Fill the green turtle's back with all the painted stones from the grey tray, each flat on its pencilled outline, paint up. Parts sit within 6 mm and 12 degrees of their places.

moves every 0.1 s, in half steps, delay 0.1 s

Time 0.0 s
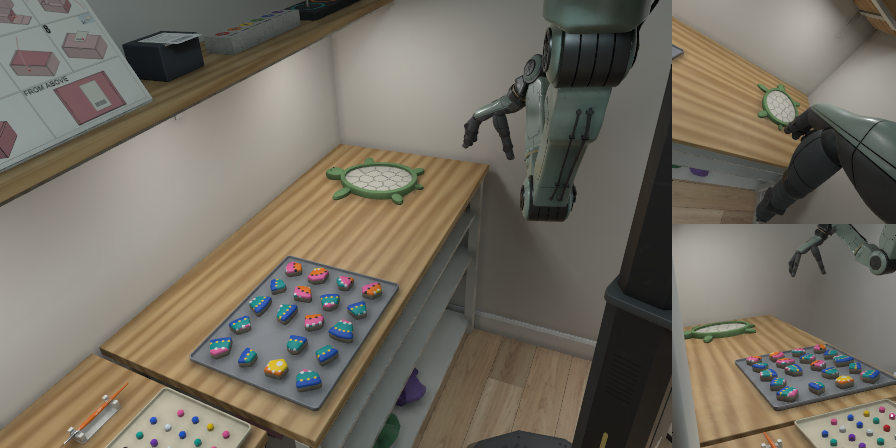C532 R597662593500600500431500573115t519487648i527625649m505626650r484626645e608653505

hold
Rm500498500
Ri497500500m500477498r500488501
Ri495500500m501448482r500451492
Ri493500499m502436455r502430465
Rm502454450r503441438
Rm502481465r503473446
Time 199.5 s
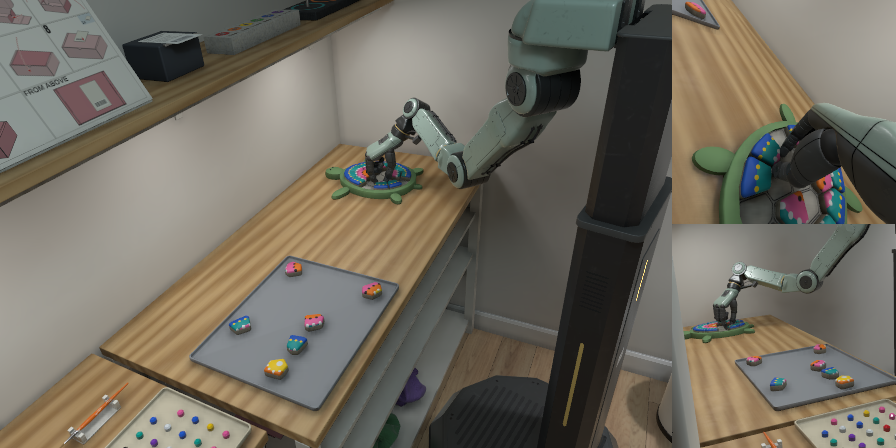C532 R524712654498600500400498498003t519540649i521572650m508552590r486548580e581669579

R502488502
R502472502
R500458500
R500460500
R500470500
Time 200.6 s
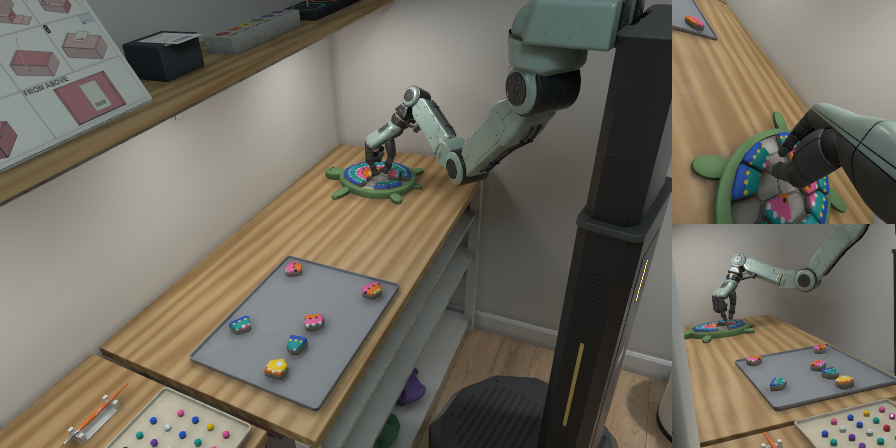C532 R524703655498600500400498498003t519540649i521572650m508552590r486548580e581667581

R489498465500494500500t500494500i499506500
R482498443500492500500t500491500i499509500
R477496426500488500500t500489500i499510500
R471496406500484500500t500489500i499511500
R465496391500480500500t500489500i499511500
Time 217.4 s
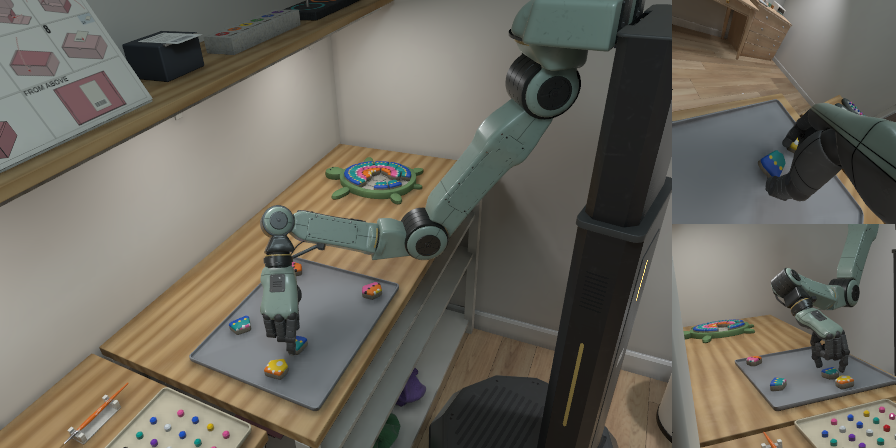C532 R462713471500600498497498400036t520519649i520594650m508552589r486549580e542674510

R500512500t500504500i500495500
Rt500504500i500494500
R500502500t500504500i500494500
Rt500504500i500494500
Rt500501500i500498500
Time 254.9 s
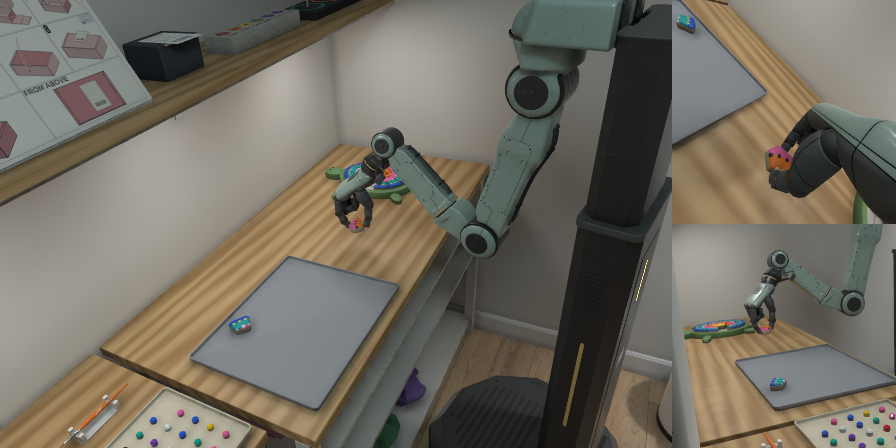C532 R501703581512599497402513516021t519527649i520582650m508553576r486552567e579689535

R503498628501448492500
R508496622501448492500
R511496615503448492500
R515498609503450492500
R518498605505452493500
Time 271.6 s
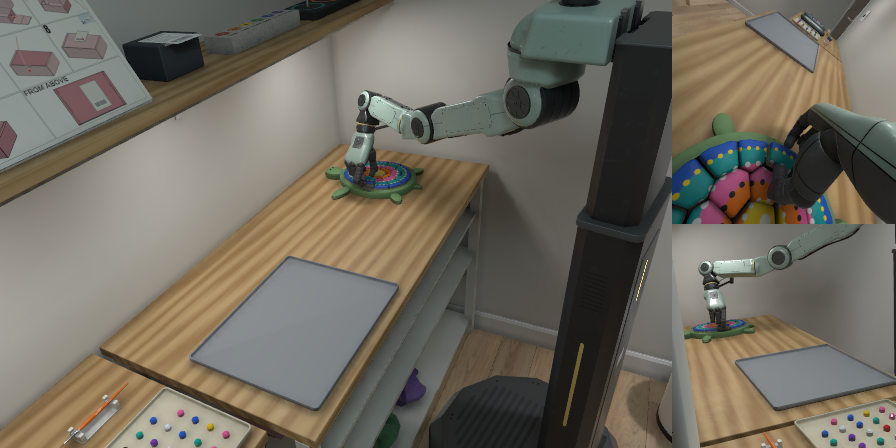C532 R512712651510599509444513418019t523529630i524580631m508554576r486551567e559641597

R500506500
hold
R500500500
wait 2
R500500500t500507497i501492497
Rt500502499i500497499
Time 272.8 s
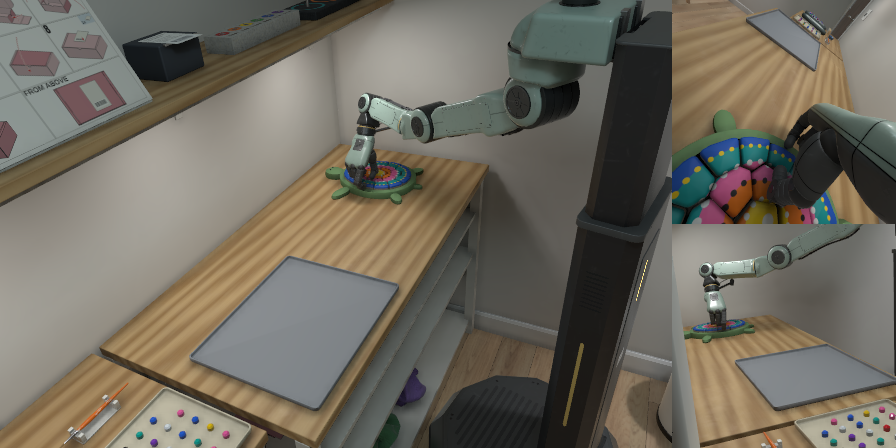C532 R512712651510599510444513418021t523528630i523581631m508554576r487551567e559641598

R502462500500502500500t498492504i498510502m500498509r500498509
R504460500498508500500t496491510i497510507m500500507r500499507
R506464499498516500500i498505507m500501506r500500505
R510464501498526502500t497498504i498504506r500500503
R517464504496536502500t499500501r500500502
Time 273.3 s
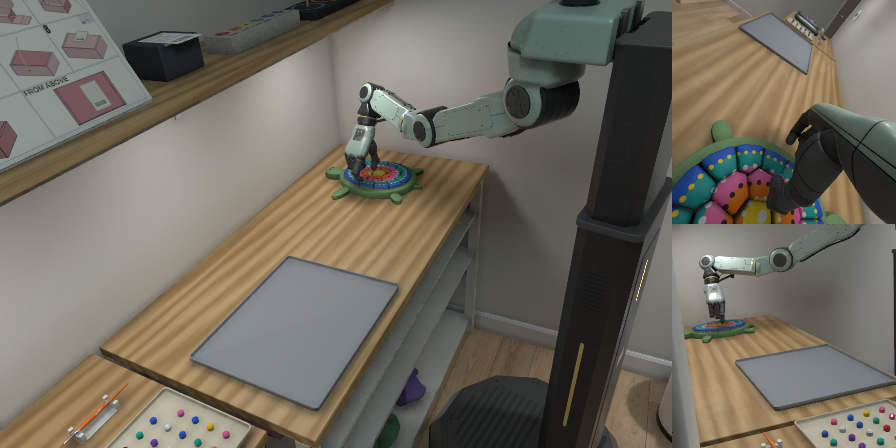C532 R513703651510599508437513424038t519517639i520594638m508553588r487548578e562647596

R523464506496546504500
R527462507497554506500t501500500
R529466509497558506500
R529466509499558506500
R529468507498558504500
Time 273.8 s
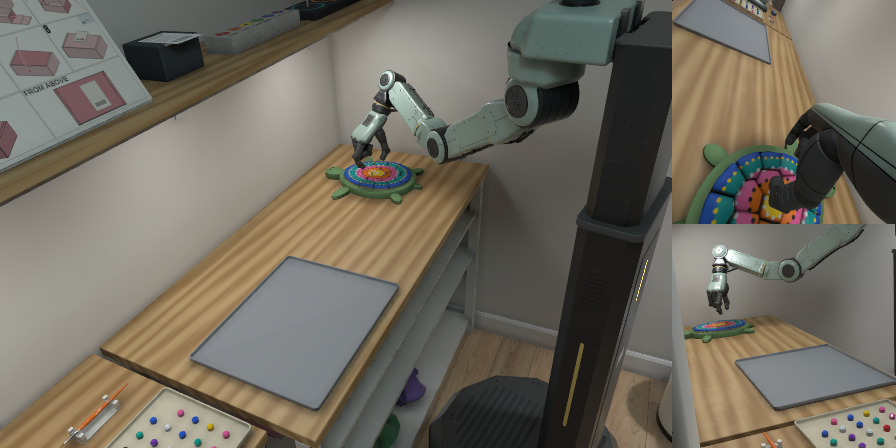C532 R520693653507600502408507461038t519517639i520596640m508553589r487548579e573660591

R527470507498556504500
R527472507501556506500
R529474507501558506500
R529476507501558506500
R527476505503554506500
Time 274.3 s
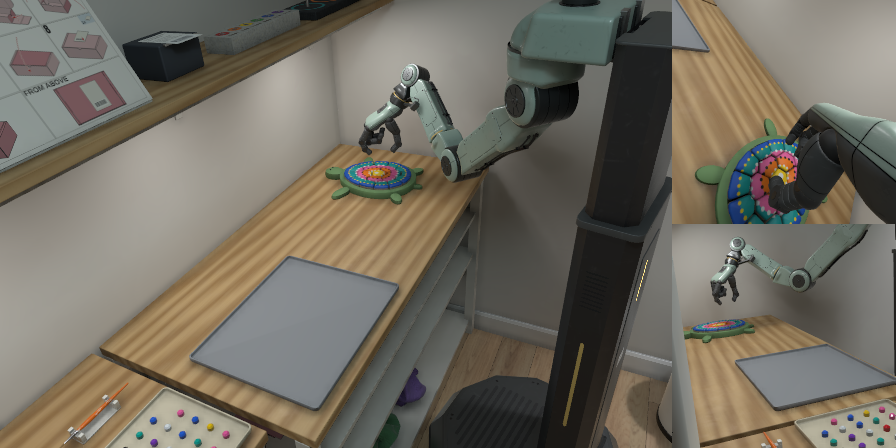C532 R527684655502600499401502515038t519517639i520596640m508553589r487548579e580670584

R523480506502548504500
R518484504502540502500
R514490503502530502500
R510494503502520500500
R504496502500510500500
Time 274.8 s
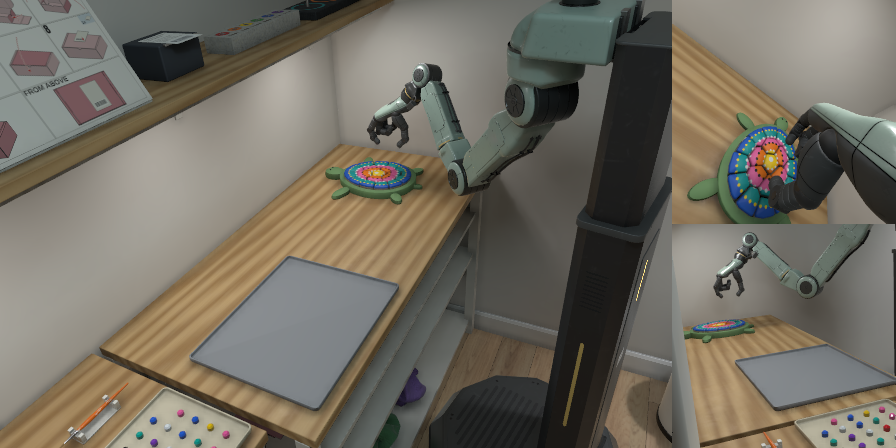C532 R532680656498600501414498552038t519517639i520596640m508553589r487548579e582676579

R500498500
hold
hold
hold
hold
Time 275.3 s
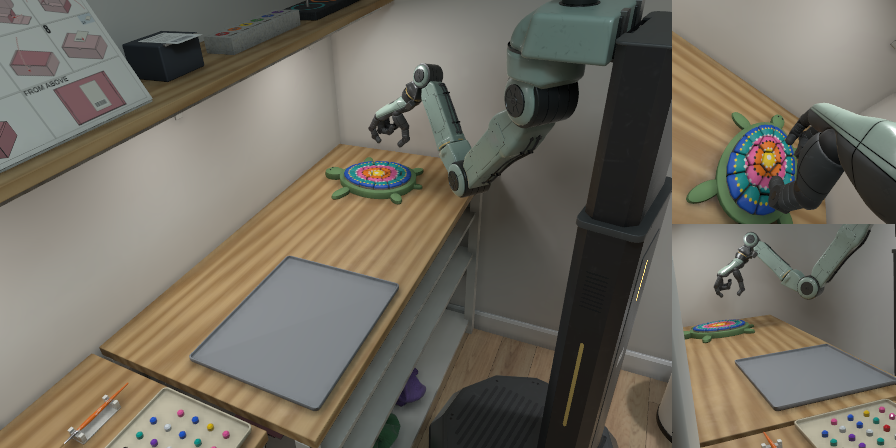C532 R533680656498600501416498554038t519517639i520596640m508553589r487548579e582676579

hold
hold
hold
hold
hold
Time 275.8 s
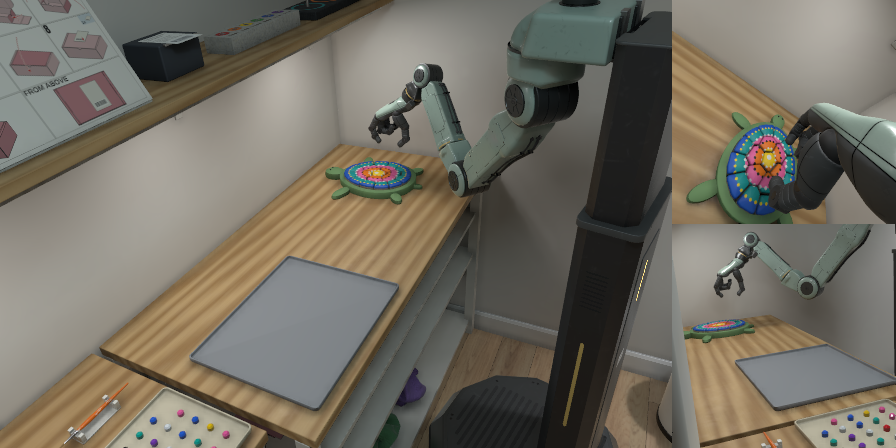C532 R533680656498600501416498554038t519517639i520596640m508553589r487548579e582676579

done
